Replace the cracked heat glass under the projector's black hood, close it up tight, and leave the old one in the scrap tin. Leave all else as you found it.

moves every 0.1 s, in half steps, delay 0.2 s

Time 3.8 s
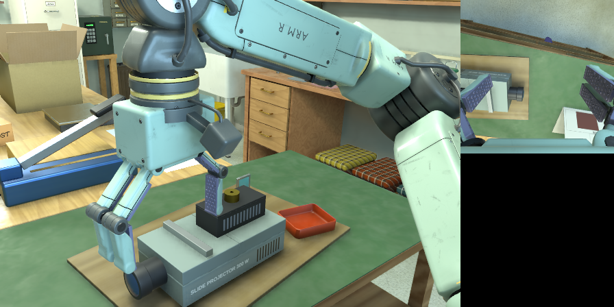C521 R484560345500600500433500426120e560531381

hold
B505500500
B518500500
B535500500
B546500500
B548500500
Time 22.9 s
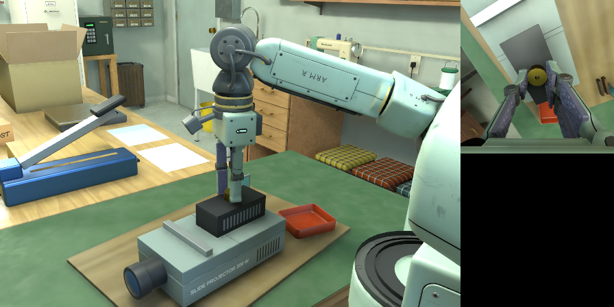C521 R502581417500600500461500592025e585548394

R501500498500390500500e500500500
R501500498500390500500e501498498
R501500498498390499500e499504502
R501500498498392499500e500500500
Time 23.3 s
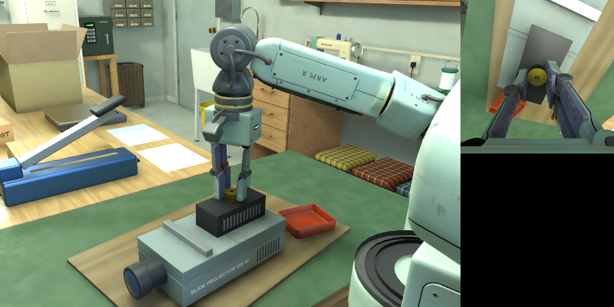C521 R502581417500600501412500547025e585548394

R501500498498392499500e502494497
R501500498498392499500e500498500
R501500498498392499500
R501500498498394499500e496518509
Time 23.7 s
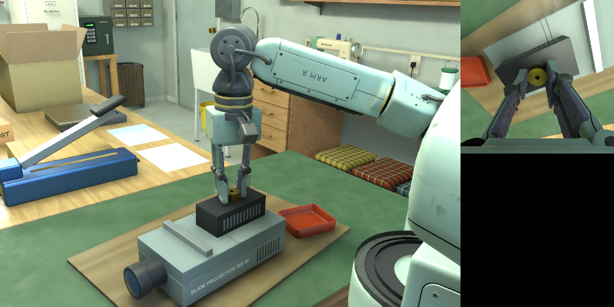C521 R502581417500600500409500459025e585547394

R501500498498400499500e498504503
R501500498500434500500
hold
hold
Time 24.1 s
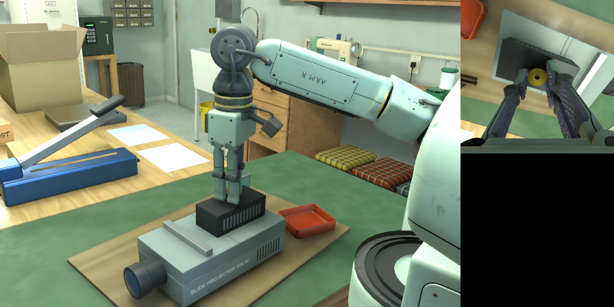C521 R502581417500600500453500412025e584550395

hold
R503500499500508500510
R503500499500522500500
R501500498500556500500
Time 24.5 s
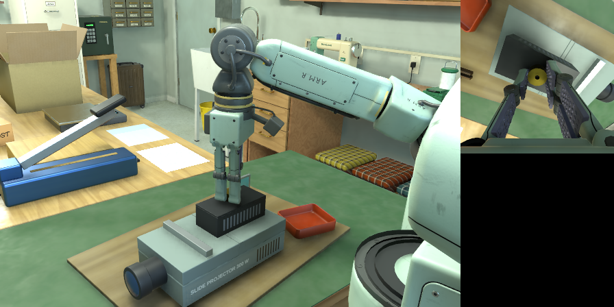C521 R502581417500600500463500407025e584550395

R500500500500586500500e504460479
R500500500498602499500
R500500500500608500500e502476487
R500500500500606500500e501494496
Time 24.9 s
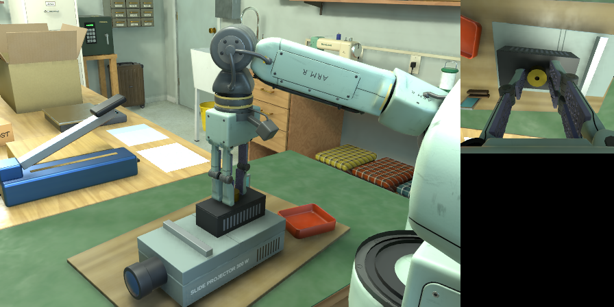C521 R502581417500600500426500433035e585546393

R500500500500606500500e500500500
R500500500500608500500e502502501
R500500500500606500500e502502501
R500500500500604500500e502504501
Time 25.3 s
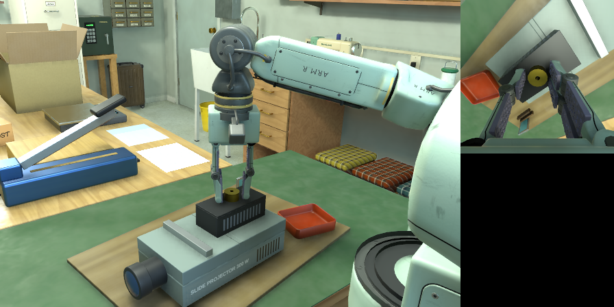C521 R502581417500600500400500506035e586543391

R500500500500604500500e501500498
R500500500500606500500e500502500
R500500500500604500500e501496498
R498500499500604500500e499502502
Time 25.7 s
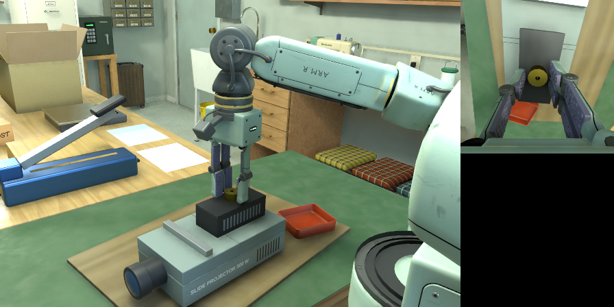C521 R502581417500600500432500574035e586543391

R500500500500606500500e500500500
R500502500500608500500e499504502
R500500500500606500500e500500500
R498500499500604500500e500500500
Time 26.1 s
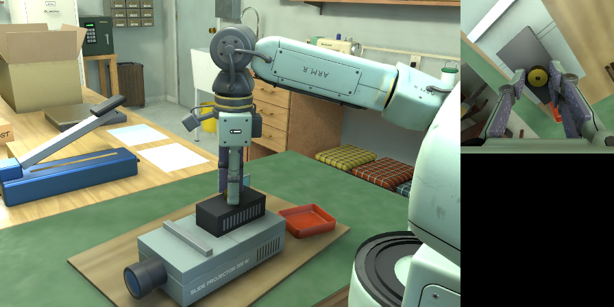C521 R502581417500600500503500600035e586543391

R500500500500606500500e499500502
R500500500500608500500e500498500
R500500500500604500500e500500500
R500500500500604500500e499496497
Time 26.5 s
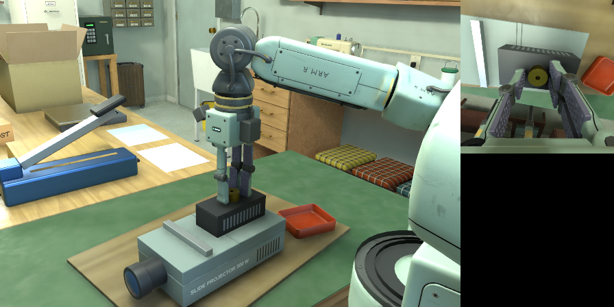C521 R502581417500600500572500569035e586543391

R500500500500606500500e499504502
R500500500500606500500e500500500
R499502502500600500484e498504503
R500500500500568500500
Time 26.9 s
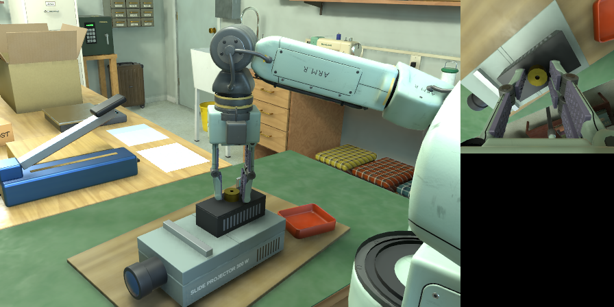C521 R502581417500600500599500510035e586543391

R500500500500524500500e498506503
R500500500500466500500
R500500500500418500500
R500500500500396500500e496514509
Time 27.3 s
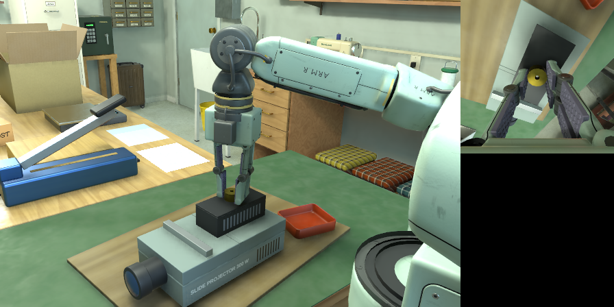C521 R502581417500600500594500465026e586543391

R500500500500390500500
R500500500500392500490e499500502
R500500500500390500500e500500500
R500500500500394500500e499494497
